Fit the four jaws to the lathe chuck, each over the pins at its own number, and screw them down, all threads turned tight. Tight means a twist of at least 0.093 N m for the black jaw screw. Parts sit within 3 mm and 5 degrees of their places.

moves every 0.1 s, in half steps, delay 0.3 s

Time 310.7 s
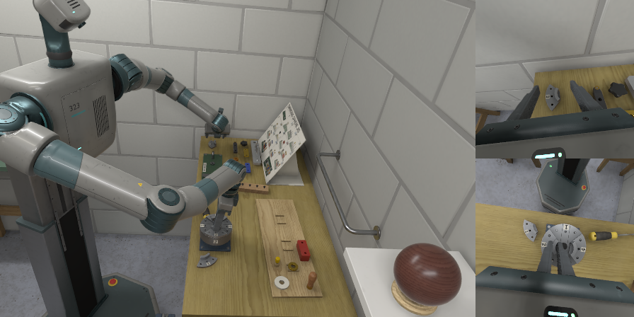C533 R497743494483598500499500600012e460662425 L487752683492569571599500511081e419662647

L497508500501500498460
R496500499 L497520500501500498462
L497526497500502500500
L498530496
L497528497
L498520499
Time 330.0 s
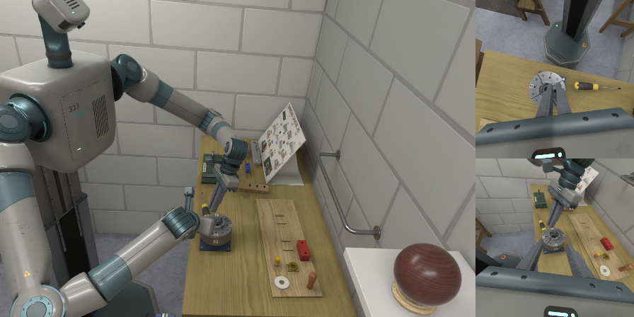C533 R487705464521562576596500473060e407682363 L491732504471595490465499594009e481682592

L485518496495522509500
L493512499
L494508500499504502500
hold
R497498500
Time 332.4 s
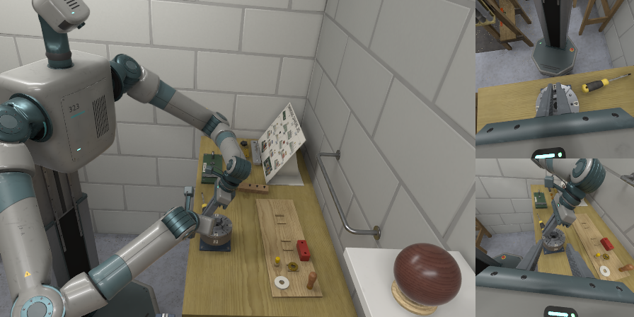C533 R487705465521562576596500473060e407682363 L484739500458591499497500600009e487681582

L498508499
L499508502
L499508502
L497508500
hold
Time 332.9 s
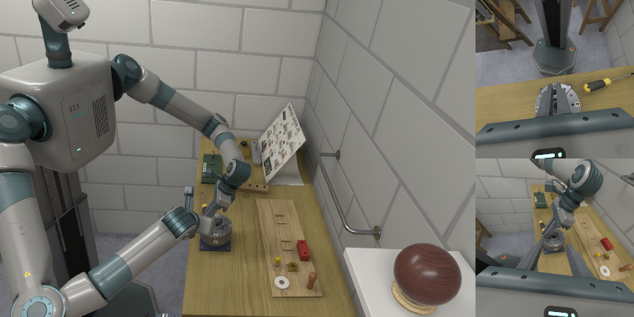C533 R487705465521562576596500473060e407682363 L484742500458591499497500600009e486682581

L497502500
hold
hold
L499496502500500500511
R497496500 L499494502
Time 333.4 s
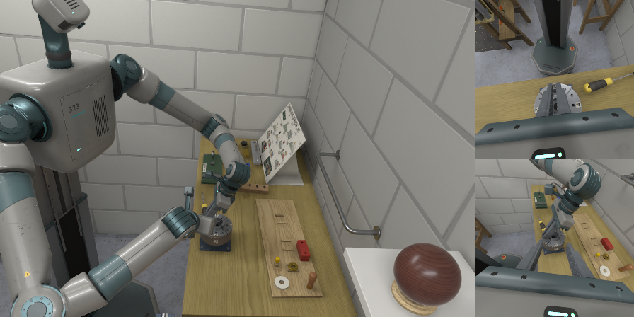C533 R487705465521562576596500473060e407682363 L484743499458591499497500600010e486682581

R497490495 L499486502
R494482482500504500500 L497476500498502499500
R490468463500508500500 L499464504498508496500
R485452443499514502500 L502456510496518492515
R482434419499520502500 L511460527493536484500
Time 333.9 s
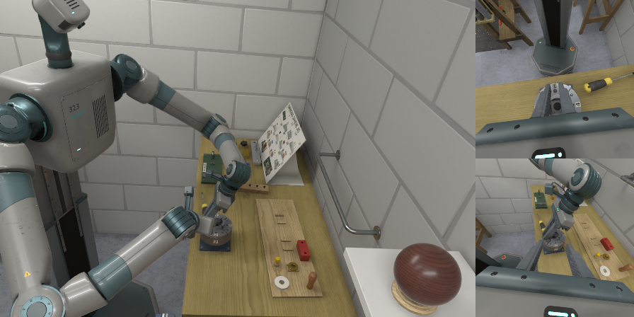C533 R487705465521562576596500473060e407682363 L484743500458591499497500600021e486682581

R477422403497524503500 L521470549488552477500
R477416391497526503500 L533486575486568473500
R476412388497528503500 L545496596489576473500
R475416393499528502500 L555506609493580474500
R477420400500526500500 L561510614499580473500
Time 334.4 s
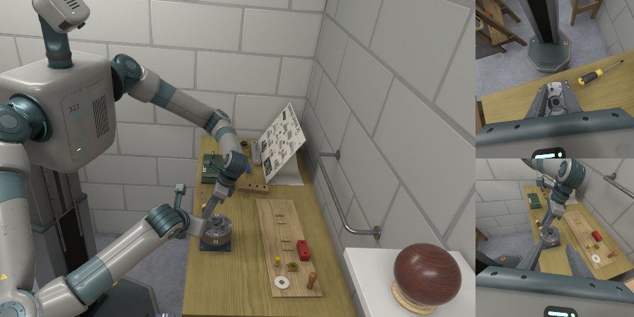C533 R484694450529563572592501462060e399674353 L486735504466594502517504598036e488677585

R478430414498524499500 L564512619505578475500
R480438428498520499500 L567512619511578478500
R484452447498518499500 L570514619520576480500
R487466463500514497500 L570514616524576481500
R492480478 L570514616530574483500e487458544
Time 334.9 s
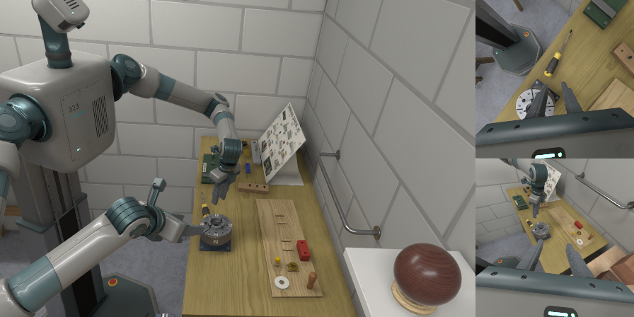C533 R479676427543564563582501443060e382660340 L499736527491599511571498571036e485667603

R496490489 L570512616534572487500
L568512612540570489500
L566512608546568492500
L563512603549566494500
R496498502 L558512596552564497500
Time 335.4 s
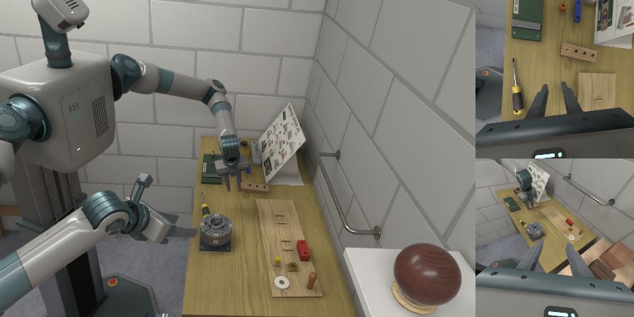C533 R477668418550564559576500436060e375654337 L515739554516595528596479517036e481657615

L548516585555558500500
L541520576555552500500
L530524557550544500500
L519528540543536502500
L510530522531526503500
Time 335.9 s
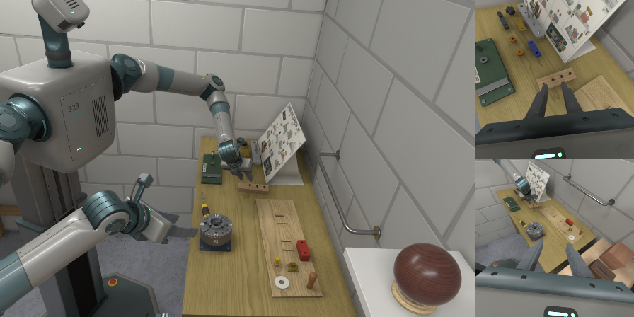C533 R477668418550564559577500436060e375654337 L529743577539579548590480460036e479654618

L504528511523518504500
L502518504513510500500
L499510502
R497498500
hold
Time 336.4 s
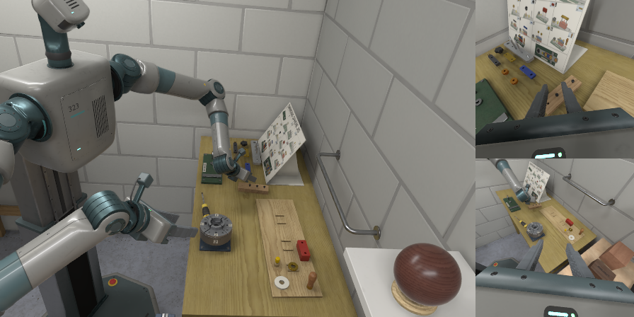C533 R477668418550564559577500436060e375654337 L534749585552563558575499434036e480659614

hold
hold
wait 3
L497502500500500500485
L498508499
L497516497
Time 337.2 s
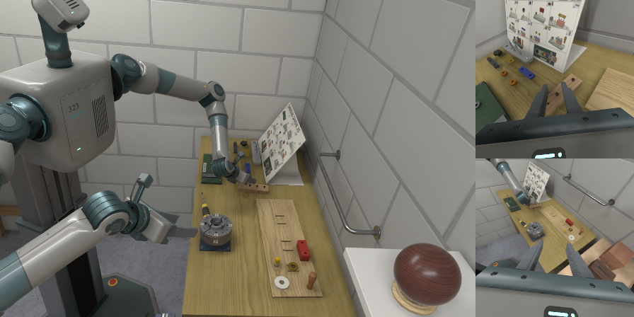C533 R477668418550564559577500436060e375654337 L534751585553561559574500433036e481661613

L498520496e507508485
L498522496
L498520499
L497516500
L497510500
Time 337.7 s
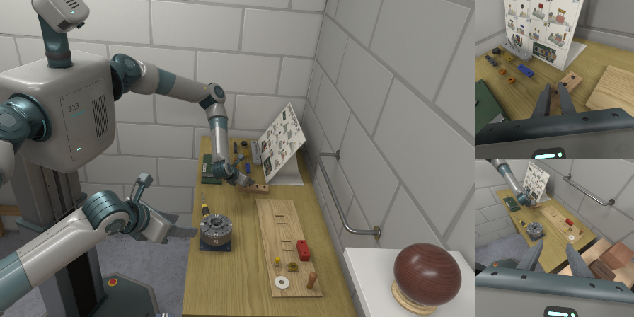C533 R477668418550564559577500436060e375654337 L534754585553561559574500433021e481662612

hold
hold
hold
L500498500500500500480
hold
